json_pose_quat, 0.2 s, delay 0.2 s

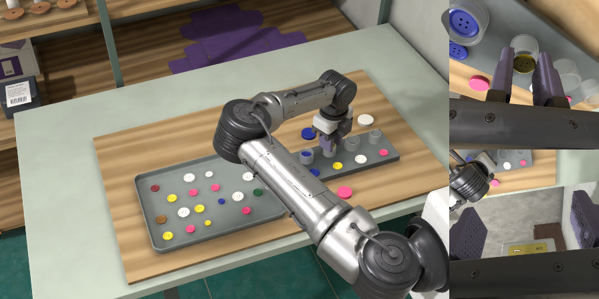R 581 -75 1285, 0 0 -100, 0 -100 0, 94. L 529 77 897, 0 0 -100, 40 -92 0, 23. Base. Camera -402 622 1949, 68 -19 -71, -32 -95 -5
{"right": {"position": [0.581, -0.075, 1.285], "rotation": [0.000, 1.000, 0.000, 0.000], "gripper": 0.094}, "left": {"position": [0.529, 0.077, 0.897], "rotation": [0.001, 0.979, 0.206, 0.000], "gripper": 0.023}, "base": [0.000, 0.000, 0.000]}

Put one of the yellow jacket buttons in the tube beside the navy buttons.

{"left": {"position": [0.530, 0.077, 0.894], "gripper": 0.000}}
